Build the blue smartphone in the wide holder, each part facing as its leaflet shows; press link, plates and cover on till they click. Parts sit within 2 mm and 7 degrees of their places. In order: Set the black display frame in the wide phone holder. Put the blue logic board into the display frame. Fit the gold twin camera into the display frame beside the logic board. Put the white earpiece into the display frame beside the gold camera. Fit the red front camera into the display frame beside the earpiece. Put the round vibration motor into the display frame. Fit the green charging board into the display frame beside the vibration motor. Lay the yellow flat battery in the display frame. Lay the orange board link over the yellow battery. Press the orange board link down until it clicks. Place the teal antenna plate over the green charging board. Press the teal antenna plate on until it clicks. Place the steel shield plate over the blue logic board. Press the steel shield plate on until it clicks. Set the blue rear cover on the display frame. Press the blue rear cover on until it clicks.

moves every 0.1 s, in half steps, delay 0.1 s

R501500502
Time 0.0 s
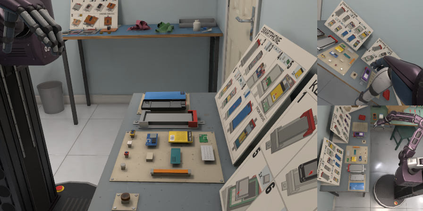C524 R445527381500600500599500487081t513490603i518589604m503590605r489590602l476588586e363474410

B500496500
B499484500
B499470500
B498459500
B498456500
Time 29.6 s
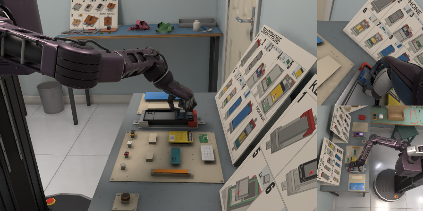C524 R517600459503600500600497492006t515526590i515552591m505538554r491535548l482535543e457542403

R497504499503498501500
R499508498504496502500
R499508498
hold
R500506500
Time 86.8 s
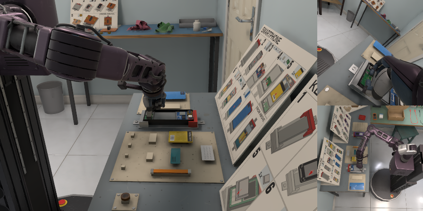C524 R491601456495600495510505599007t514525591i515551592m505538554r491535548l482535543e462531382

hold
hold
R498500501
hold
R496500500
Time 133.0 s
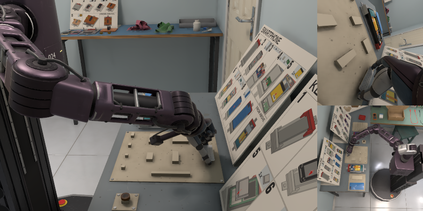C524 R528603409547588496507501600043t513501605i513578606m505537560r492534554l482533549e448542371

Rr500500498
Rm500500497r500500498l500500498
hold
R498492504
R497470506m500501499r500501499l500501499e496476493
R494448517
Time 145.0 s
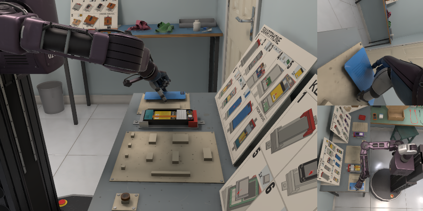C524 R504603507552586495507502600047t513499605i513581605m505537562r492534556l482533550e479542423

Rm500500497r500500497l501500498
Rm500500497l500500498
Rt500507501r500500498l500500498
Rm500500497r500500498l500500498
hold
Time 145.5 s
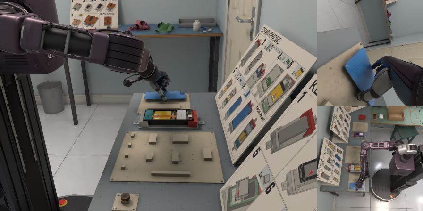C524 R504603507552586495507502600046t513499604i512580605m505537557r492534552l482533547e479542423

R498494501
R498472497
R498450485r500501499l500501499
R501450449
R502466409
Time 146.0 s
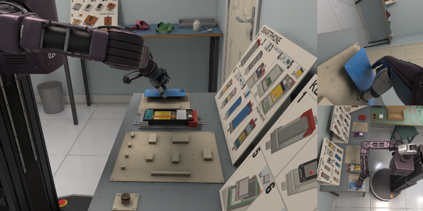C524 R504599506552586495506502600046t513499605i512580605m505537555r492534550l482533545e479538421

R503486383e472468390
R503496376
R503500376500502500500
R503500379
R503500383502502499500
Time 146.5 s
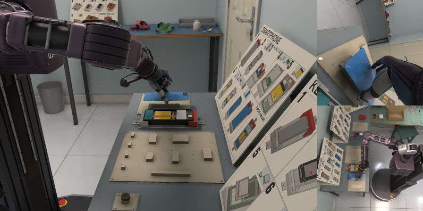C524 R505595481552585496507501600046t513499605i512580605m505537555r492534550l482534545e473532398

R503500395
R502504418
R501504449
R501506477
R501506493
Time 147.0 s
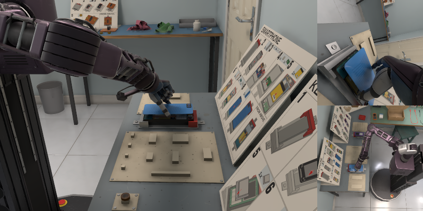C524 R505595458552585496507500600046t513499605i512580605m505537555r492534550l482534545e461528381

hold
hold
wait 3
R499504503498500501500
R499510503
R499512503
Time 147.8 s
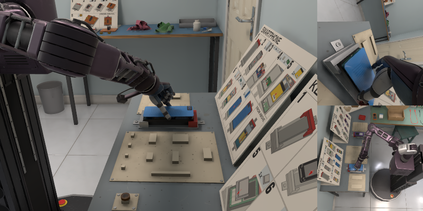C524 R506596457552585496508500600046t513499605i512580605m505537555r492534550l482534545e461528381

R498510501498502501500
R498506501
hold
hold
hold
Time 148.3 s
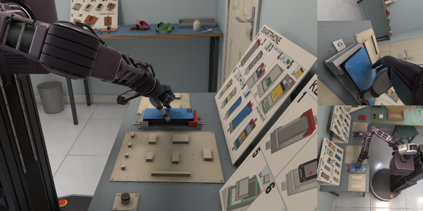C524 R505598457551586495508501600046t513500605i512581605m505537555r492534550l482534545e461529381

hold
Rt500503500i501496501
Rt501500500i500499500
Rt500498500i500502500
Rt500496500i500504500
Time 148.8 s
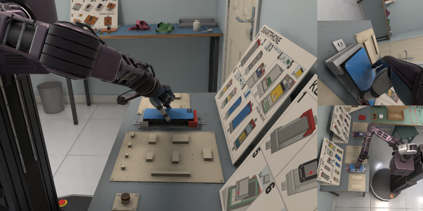C524 R505598457551586494508501600047t513500605i512581605m505537555r492534550l482534545e461529381

Rt500494500i500504500m500500502r500500501l500500501
Rm500500504r500499503l500499503
Ri501500500m500500505r500499504
Rm500500504r500500504l500499503
Rm500500503
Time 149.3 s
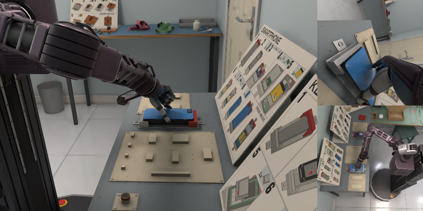C524 R506598457551586494508502600056t513493604i512586605m505537559r492534552l482533547e461529381

hold
R499492503r500500501l501500501
R499480503
R499476503e502474499
R498484501
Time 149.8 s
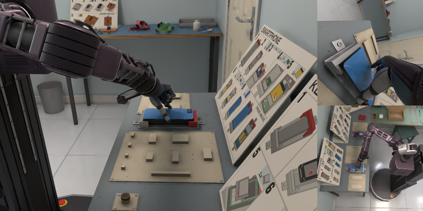C524 R506597457551586494508501600055t513493604i513586605m505536562r492534555l482532550e461528381

hold
hold
hold
R499498503502498515500t500512500i500486500
R499498503502498529500
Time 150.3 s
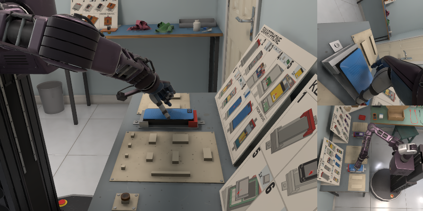C524 R505595457551586494508501600054t513494605i513585605m505536562r492534555l482532550e461526381

R502498503504498535500t500510500i500489500
R504498500502502529500t500507499i500495500e523432544
R506496499502502524500t500511499i501486499r500500499e510480517
R503496498502502529500t500504500i500498500r499500500e498520492
R501496502505500536500
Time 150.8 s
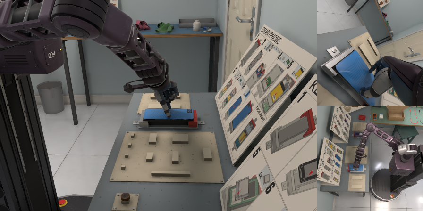C524 R506595457530595497508501600026t513512604i513564605m505536562r492534555l483532550e466512389

R500498504507498540500r500500501
R500498504506498538500
R499498503504498528500
hold
R498502504
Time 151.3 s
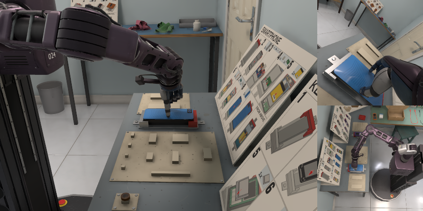C524 R505595457503600500507499600029t513510605i513568605m505536562r492534556l482532550e466523388

R497508502
R498512501
R498514501
R498514501
R498520501
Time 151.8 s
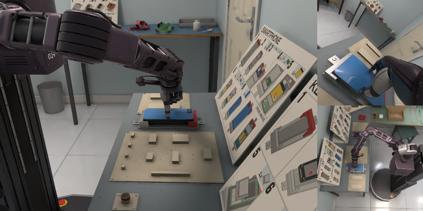C524 R505596457503600501507499600030t513510605i513568605m505536562r492534556l482532550e467525388

R498524501
R500528500
R500528500
Ri500502500
Rt499501500
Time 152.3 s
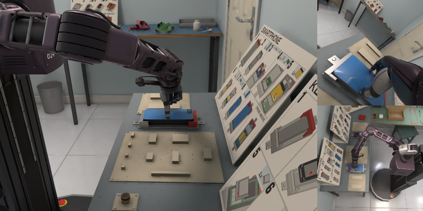C524 R505596458503600500507499600030t513509604i513567605m505536562r492534556l482532550e467525388

hold
R499522498
R499514498i499503501
R499506498t500502501
R500496500
R500488500i500502501
R501482502e500484500
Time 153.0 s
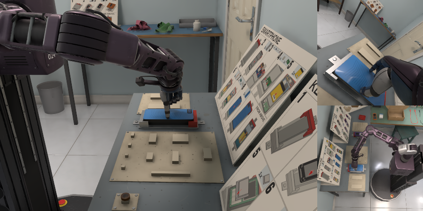C524 R505596457502600500507500600030t513511605i512570606m505536562r492534556l482532550e466525388

R498482501t500499500i501499500
Ri500498499
hold
hold
hold
R496474500t500491500i500508500
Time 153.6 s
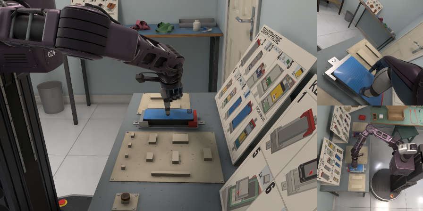C524 R505593457502600501507499600030t512510605i512569605m505536562r492534556l482532550e466523388

R490448494499502498500t500480499i500520499
R473430476497510490500t500481498
R452432456495518482500i501510498e441418448
R435434442496524477500e417420434
R426436438496524477500e398448422
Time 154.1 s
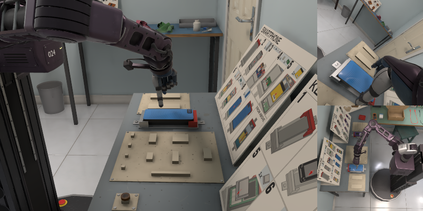C524 R500581451510599498514501599059t512490603i513587605m505536562r492534556l482532550e460513382

R428444442496524477500i500503499e394486422
R438450448495522480500e400504433
R455464461496516484500
R472476475497510490500
R484490488498506497500
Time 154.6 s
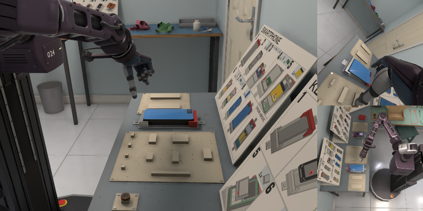C524 R486569439526596493531499595060t512489603i513588604m505536562r492534556l482532550e438507366

R493494495
hold
hold
hold
hold
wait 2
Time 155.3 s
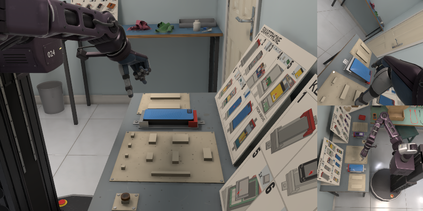C524 R485568437527596492532499595060t512489603i513588604m505536562r492534556l482532550e434508364

R498500501499500498500
hold
hold
hold
hold
hold
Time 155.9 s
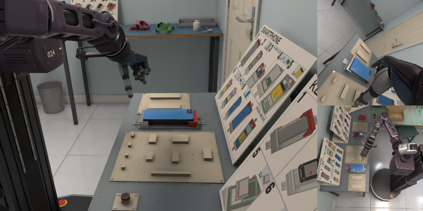C524 R485568437527596492532499595060t512489603i513588604m505536562r492534556l482532550e434508364

hold
hold
hold
hold
hold
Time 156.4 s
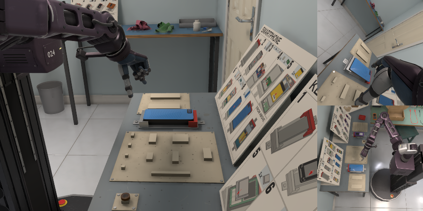C524 R485568437527596492532499595060t512489603i513588604m505536562r492534556l482532550e434508364

done
